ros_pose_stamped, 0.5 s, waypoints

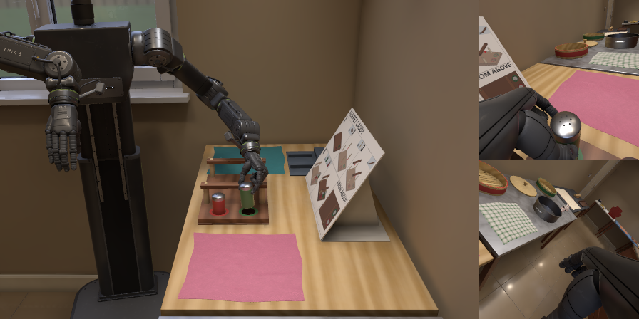R 570 14 328, 0 0 -100, 100 0 0, 81, tips 13 -10 103, 18 89 104, 3 90 105, -11 90 102, -24 88 86. L 349 444 98, 37 -44 -82, -79 -61 -4, 22, tips 14 -15 105, 13 -62 105, 6 -38 52, -9 -36 47, -18 -35 43. Base. Camera 1558 217 700, -91 15 -38, 18 98 -2
right_pose: {position: {x: 0.5705, y: 0.0137, z: 0.3280}, orientation: {x: 0.707, y: 0.707, z: -0.002, w: 0.000}}
right_gripper: {position: 0.0806}
right_thumb: {thumb_x: 0.0125, thumb_y: -0.0104, thumb_z: 0.1033}
right_index: {index_x: 0.0177, index_y: 0.0890, index_z: 0.1043}
right_middle: {middle_x: 0.0033, middle_y: 0.0896, middle_z: 0.1053}
right_ring: {ring_x: -0.0105, ring_y: 0.0899, ring_z: 0.1022}
right_little: {little_x: -0.0237, little_y: 0.0878, little_z: 0.0858}
left_pose: {position: {x: 0.3492, y: 0.4443, z: 0.0980}, orientation: {x: 0.852, y: -0.428, z: 0.277, w: 0.117}}
left_gripper: {position: 0.0222}
left_thumb: {thumb_x: 0.0136, thumb_y: -0.0148, thumb_z: 0.1046}
left_index: {index_x: 0.0130, index_y: -0.0616, index_z: 0.1052}
left_middle: {middle_x: 0.0057, middle_y: -0.0377, middle_z: 0.0523}
left_ring: {ring_x: -0.0088, ring_y: -0.0359, ring_z: 0.0472}
left_little: {little_x: -0.0183, little_y: -0.0349, little_z: 0.0427}
base: {forward: 0.0000, left: 0.0000, turn_left: 0.000}

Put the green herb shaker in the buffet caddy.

right_pose: {position: {x: 0.5705, y: 0.0136, z: 0.3279}, orientation: {x: 0.707, y: 0.707, z: -0.001, w: 0.000}}
left_pose: {position: {x: 0.3492, y: 0.4460, z: 0.0951}, orientation: {x: 0.741, y: -0.599, z: 0.249, w: 0.172}}
left_gripper: {position: 0.0068}
left_thumb: {thumb_x: 0.0137, thumb_y: -0.0318, thumb_z: 0.1016}
left_index: {index_x: 0.0147, index_y: -0.0457, index_z: 0.1015}
left_middle: {middle_x: 0.0057, middle_y: -0.0377, middle_z: 0.0522}
left_ring: {ring_x: -0.0081, ring_y: -0.0353, ring_z: 0.0469}
left_little: {little_x: -0.0180, little_y: -0.0349, little_z: 0.0427}
